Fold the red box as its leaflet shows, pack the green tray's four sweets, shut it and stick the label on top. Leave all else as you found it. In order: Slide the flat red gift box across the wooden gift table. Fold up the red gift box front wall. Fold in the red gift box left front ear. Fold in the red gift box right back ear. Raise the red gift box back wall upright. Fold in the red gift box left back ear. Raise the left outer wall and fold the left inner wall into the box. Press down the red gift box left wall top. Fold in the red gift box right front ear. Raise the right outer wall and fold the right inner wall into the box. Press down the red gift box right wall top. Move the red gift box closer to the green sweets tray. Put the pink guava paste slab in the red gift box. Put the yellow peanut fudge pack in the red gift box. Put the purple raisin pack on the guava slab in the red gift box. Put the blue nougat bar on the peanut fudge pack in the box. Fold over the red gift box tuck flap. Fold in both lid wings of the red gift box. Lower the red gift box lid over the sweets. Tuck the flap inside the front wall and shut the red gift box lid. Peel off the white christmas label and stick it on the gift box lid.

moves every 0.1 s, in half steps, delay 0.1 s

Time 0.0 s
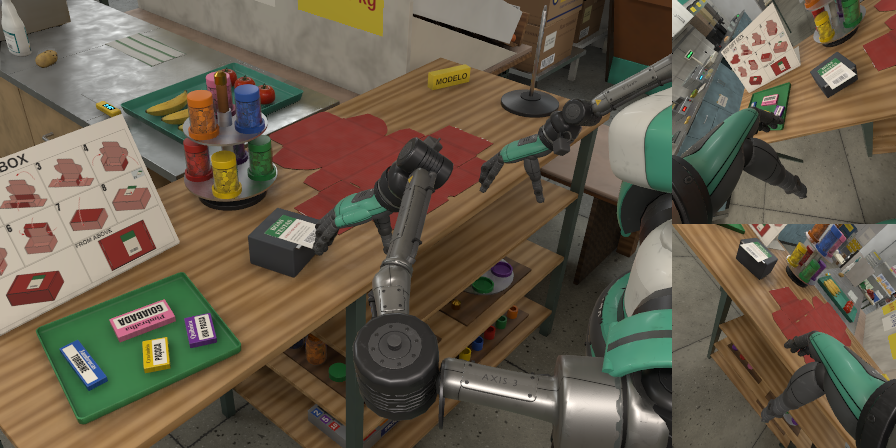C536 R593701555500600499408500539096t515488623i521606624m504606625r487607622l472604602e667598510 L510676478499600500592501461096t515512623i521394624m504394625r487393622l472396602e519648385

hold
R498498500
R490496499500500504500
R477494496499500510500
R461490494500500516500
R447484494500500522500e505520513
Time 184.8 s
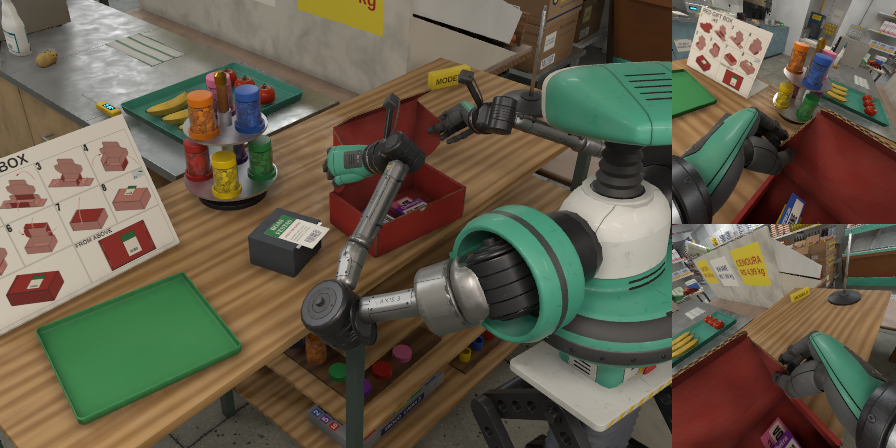C536 R557687601428563528535499593005t520539623i523562628m503556624r488553619l473552610e661690568 L505687565500564577600500500004t519461623i521439627m503444625r488451620l473448609e501699460

R523488486500468504500t496486501i499512497m500515501r500511501l500517500 L507490473504530500500t497514501i500485498m501488500r499482501l499485501
R525488487500466500500i499508498m501514501r499511501 L503490474502532500500t497509501i500493498
R525490493500466496500i499500499l500506499 L495490474496534500500i500501499m501496500r500493501l500492500e480476440
R529490505499464494500t499498500i500496501m501499500r500504500 L485490475492536503500i500504500m501498500e478466440
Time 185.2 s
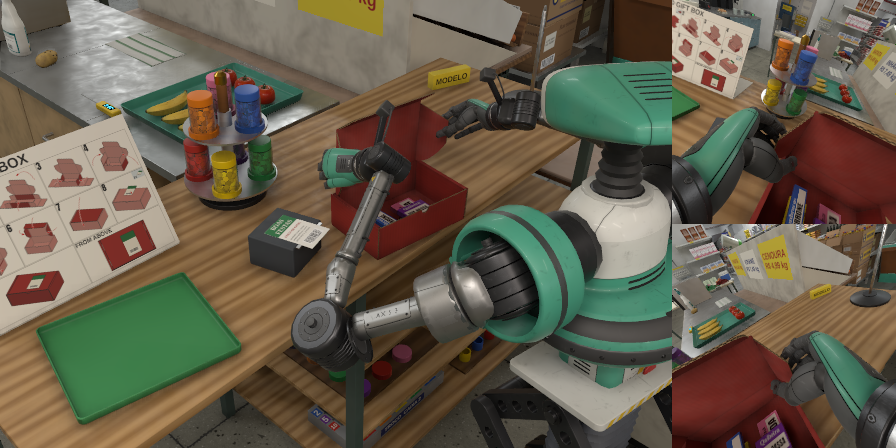C536 R561685597422562511513499599033t516526624i521574625m503572625r488566621l472570610e675688566 L506685560517562577598500478032t516475624i521425625m504430625r487432621l472433610e498698447

R532492515499462490500t499495500i500499501m500499500r500506500l500505500 L475492474490538503500t499504500i500501500m500497500r500496500l501493500
R528492519499462490500t499490500i500506500m500505500r500510500l500508500 L472492479492538503500t500509500i501494500m500492500r500491500l501490500
R525490524501464492500t499486500i500513500m500512500r500513500l500513500 L470490485492538503500t500514500i500488500m500487500r500487500l500486500
R521490524501464494500t500488500m500511500r500512500l501509500 L471490489492538505500t500513500i500488500m500488500r500488500l500489500
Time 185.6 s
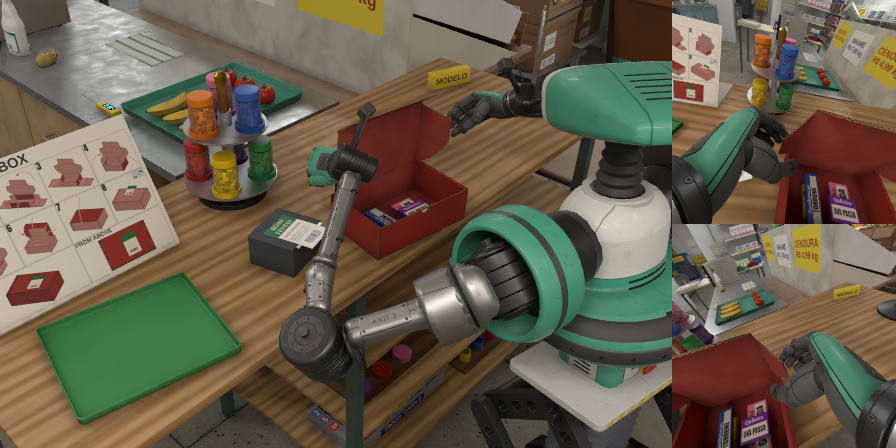C536 R568684599427567489486500599040t515520624i521575626m504575625r487574621l472576609e686681564 L503684555536567565588500452038t515479624i521426625m504426625r487426621l473424610e494691436

R520490522501464494500r500507500 L473490491494536505500t500508500i500493500m500493500
R518490518501468494500l500501500 L477490492496530504500l500498500
R513492513504474496500l500502500e498490504 L483492494498524502500
R507496505502484498500 L491496495500514502500
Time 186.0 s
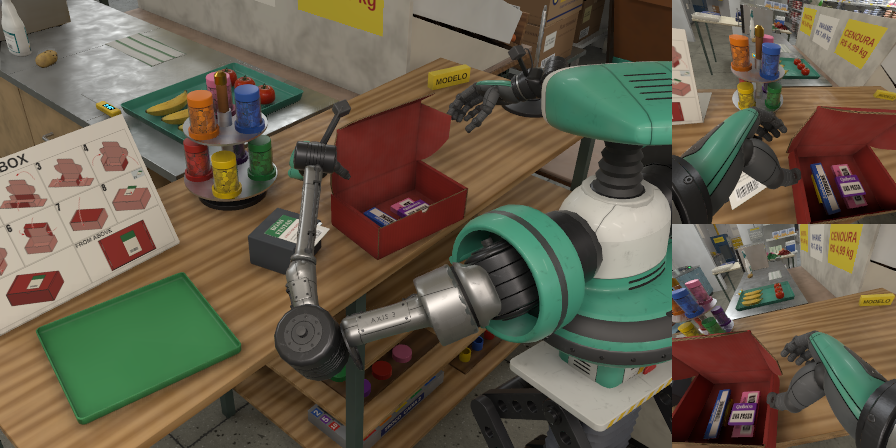C536 R572682603435571472461500592062t515508624i521585626m504585625r487586621l473586609e688678564 L497682552549571551572500431062t515492624i521415625m504415625r487415621l473412609e492687434

Rl500502500 L498498498500506500500
hold
hold
R500500500
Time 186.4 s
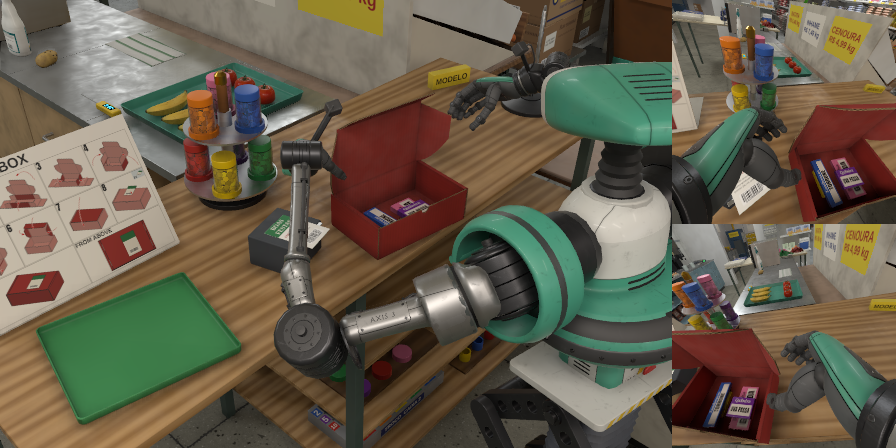C536 R573681604438572468454500589063t515508624i521585626m504585625r487586621l473588609e688677564 L496681551552571547567500426062t515492624i521415625m504414625r487414621l473412609e492687434

hold
L500502500
R500502502
hold
hold
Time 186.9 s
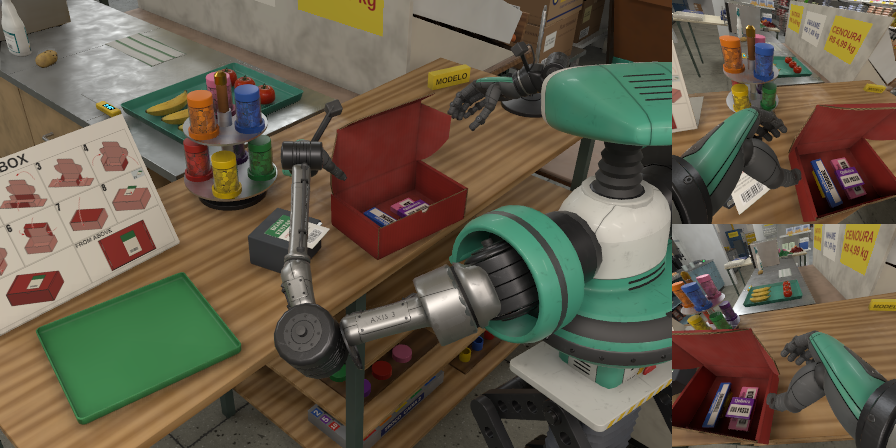C536 R573682604438572468455500589063t515508624i521585626m504585625r487586621l473588609e688677564 L496681552552571547567500426062t515492624i521415625m504414625r487414621l473412609e492687434

hold
R493500511502492500500 L491500509500506504500
R485500526506484499500 L482500520501514506500
R476500543508474499500 L473502533501522508500
R471502551510466499500 L468502540503528508500
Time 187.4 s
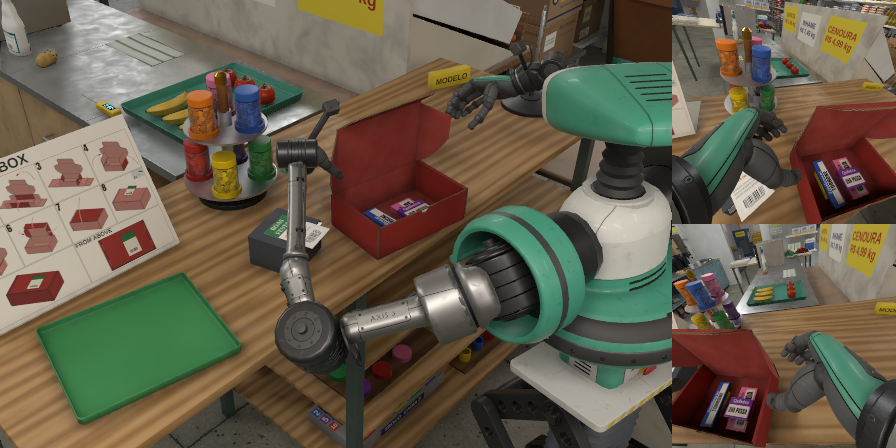C536 R572682606440572466449498586063t515508624i521585626m504585625r487586621l473588609e684679565 L495681553552573545564501423062t515492624i521415625m504414625r487414621l473412609e492687437

R469504552510464499500 L468502542503532510500
R471504545510464501500 L472504537503532510500
R477504531508468501500 L481504528505528508500
R480506518504474502500 L492504523504524504500
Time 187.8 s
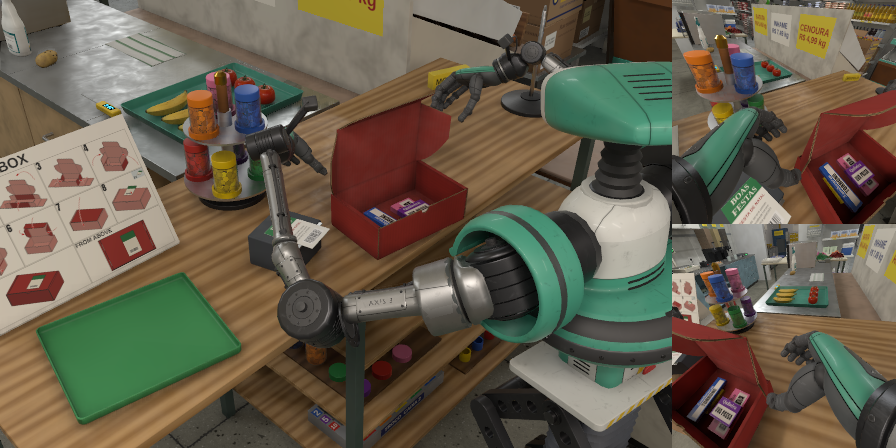C536 R566682617451575456428493569063t515508624i521585626m504585625r487586621l473588609e667680571 L488682562557575533544506410062t515492624i521415625m504414625r487414621l473412609e493687451

R474510497502480498500 L512510523498520502500
R463516478497484494500 L533514529494516501500
R454516469497488494500 L544514534494512499500
R450512467497490494500 L548512535494510499500
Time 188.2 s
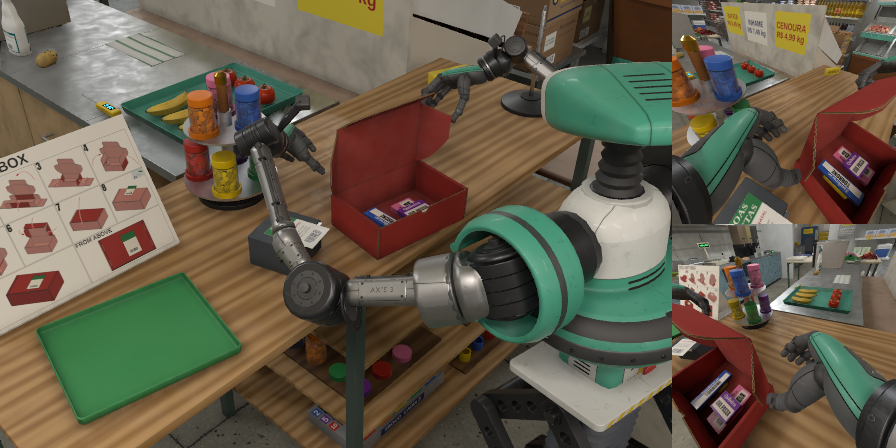C536 R560685617460576449418494556063t515508624i521585626m504585625r487586621l473588609e656679573 L491685567560576523529506404062t515492624i521415625m504414625r487414621l473412609e495686461

R454506467498492496500 L546508531496506498500
R462500468500494500500 L541500526500504500500
R469498471500496500500t501501500 L539496522500504500500
R473496473500498500500t501504500i500498500m500497500r500497500l500497500 L534496517502504500500t501496500i500503500m500503500r500503500l500502500e505496512
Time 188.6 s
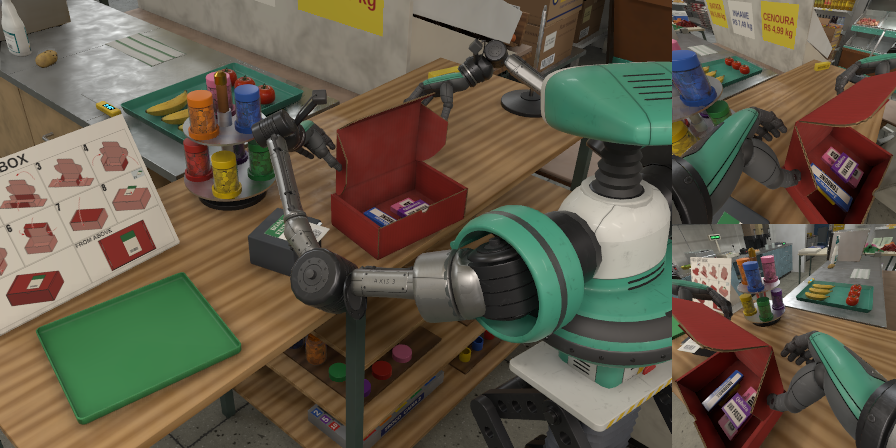C536 R550687610465576446414497551064t514507624i521585626m504585625r487586621l473588609e649679572 L500687574562576517523503403063t514493624i521415625m504414625r487414621l473412609e498686468

R486498477502498504500t501506500i500496500m500495500r500495500l500495500 L527498507504502500500t502494500i500506500m500505500r500505500l500504500
R498502478505500508500i500496500m500495500r500495500l499495500 L520502496508500501500t502494500m500505500r500505500l500504500
R514510476510500517500t502500500i500495500m500495500r500495500l499496500e551530493 L520510480519500504500t502500500i500505500m500505500r500505500l500503500
R523518471517500526500t502501500i500500499m500499500r500495500l500495500 L523516467531500509500t502497500i500501500m500499500r500505500l500505500
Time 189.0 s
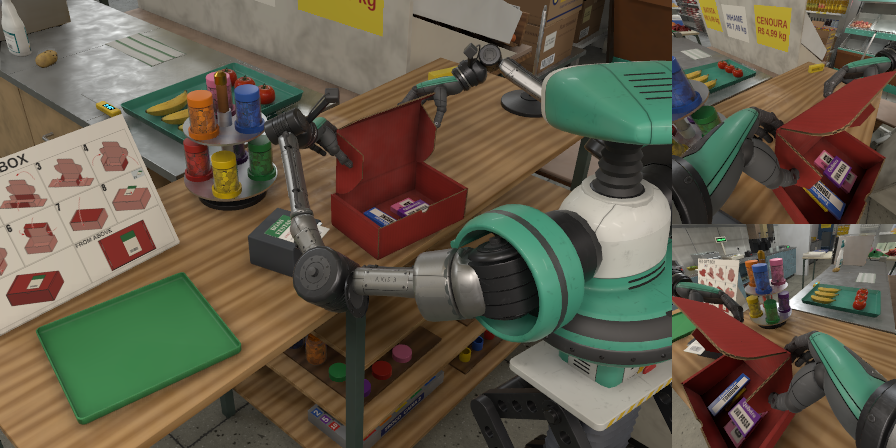C536 R547686605464576446413494549057t513510624i521582626m504581625r487581621l473583609e649681572 L506687575562576518521506402055t513490624i521420625m504419625r487419621l473416610e499687468

R529522469521502532500t502506500i500499500 L522522463537498510500t502493500i500502500m500499500
R529522469521502532500t502508500i500499500m500500499 L522524463537498510500i500501500m500499500
R527522471519500528500t502508500i500496500m500498500r500499500l500499500 L520522466533500509500t501493500i500504500m500503500r500503500l500503500
R522520476516500522500t501507500i500495500m500497500r500497500l500497500 L517522470525500509500i500507500l500503500
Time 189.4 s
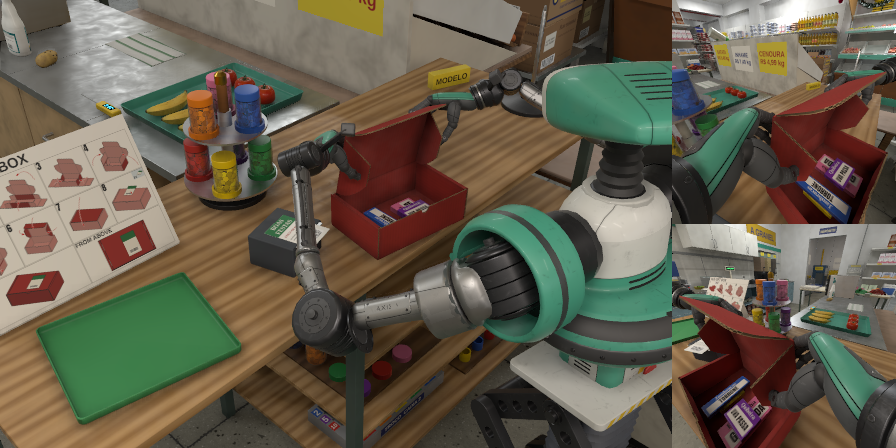C536 R552690599448574458418469547051t514514624i521581625m504579625r487577621l473579609e665691567 L510690569556574537520532407051t514486624i521420625m504419625r487423621l473421610e499698452

R518520478513500511500i500494500m500497500 L516520476513500511500m500503500l500503500
R516518480512498499500i500493500m500497500r500497500l500497500 L516520478501502510500t501495500i499509499m500502500r500502500l500503500
R516518480511494491500t501505500r500497500l500497500 L516520476493506513500i499509499m500502500r500502500
R516516480511492487500t502505500m500497500r500497500 L512520477492508515500t502494500i499507500m500502500r500502500l500502500
